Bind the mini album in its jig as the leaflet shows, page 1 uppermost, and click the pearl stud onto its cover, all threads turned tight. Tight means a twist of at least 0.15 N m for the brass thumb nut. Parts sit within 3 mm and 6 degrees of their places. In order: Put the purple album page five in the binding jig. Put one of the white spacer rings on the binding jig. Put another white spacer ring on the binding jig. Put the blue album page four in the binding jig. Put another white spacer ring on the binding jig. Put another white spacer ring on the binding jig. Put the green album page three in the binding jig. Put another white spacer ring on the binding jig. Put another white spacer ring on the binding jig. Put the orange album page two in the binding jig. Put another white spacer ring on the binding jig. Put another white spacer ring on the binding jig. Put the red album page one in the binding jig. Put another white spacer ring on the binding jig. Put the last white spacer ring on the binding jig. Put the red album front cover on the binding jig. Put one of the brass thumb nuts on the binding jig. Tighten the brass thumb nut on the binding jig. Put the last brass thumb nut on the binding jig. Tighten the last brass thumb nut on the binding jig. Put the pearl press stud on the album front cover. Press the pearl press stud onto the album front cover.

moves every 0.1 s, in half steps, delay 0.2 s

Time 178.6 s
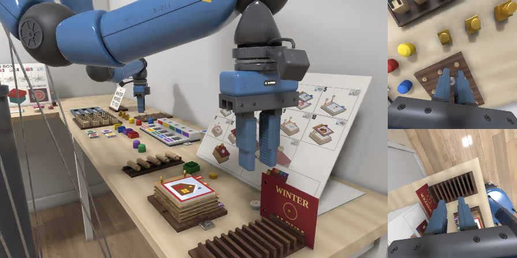C515 R521539345502600498407501464024e444492369 L433569598499600500505500600014e411513523

L541478387497518503500
L542488383497516503500
L542496383497514503500
L542500383498514501500
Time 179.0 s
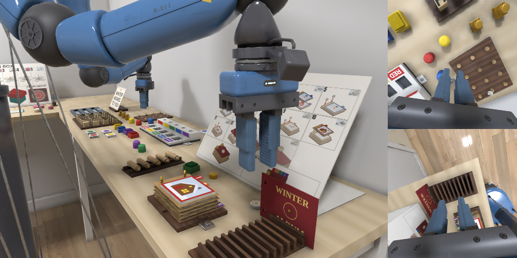C515 R521540345502600498407501464024e444492369 L441562577496600499519501598014e409517509

L540500383498514501500
L538498384498514501500
L538496382498514499500
L538496382498514499500
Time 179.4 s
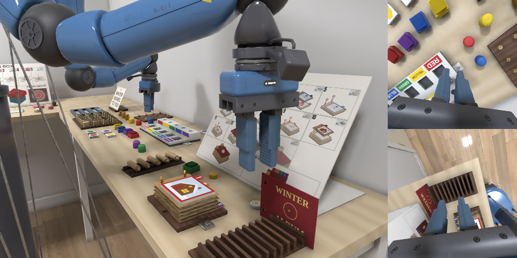C515 R521539345502600498407501464024e444492369 L450561551494600499529503596014e403518495

L538496382498516499500
L537496381496516499500
L537496381496514499500
L535496381498514499500
